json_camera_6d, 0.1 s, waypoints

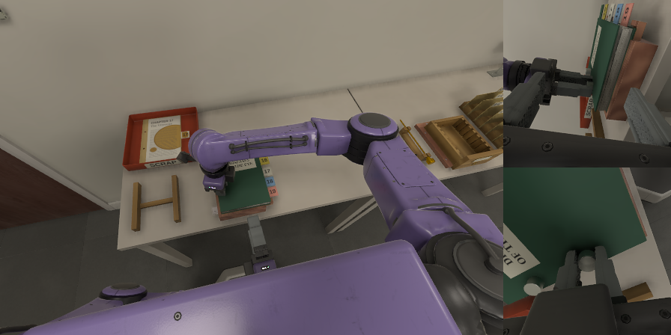R -91 61 663, 0 49 87, -12 86 -49, 21. L 6 160 585, -23 -81 53, 1 55 84, 94. Base. Head -12 60. Camera 684, 0 -50 -87
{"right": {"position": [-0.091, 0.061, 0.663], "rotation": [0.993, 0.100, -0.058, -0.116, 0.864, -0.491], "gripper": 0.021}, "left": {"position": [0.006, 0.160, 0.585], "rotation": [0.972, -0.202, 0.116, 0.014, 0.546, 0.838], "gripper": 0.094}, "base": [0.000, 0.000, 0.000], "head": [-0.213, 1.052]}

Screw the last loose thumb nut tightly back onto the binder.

{"right": {"position": [-0.090, 0.061, 0.663], "rotation": [0.458, 0.772, -0.441, -0.889, 0.399, -0.225], "gripper": 0.000}, "left": {"position": [0.006, 0.160, 0.584], "rotation": [0.972, -0.203, 0.120, 0.010, 0.545, 0.838], "gripper": 0.094}, "base": [0.000, 0.000, 0.000], "head": [-0.213, 1.049]}
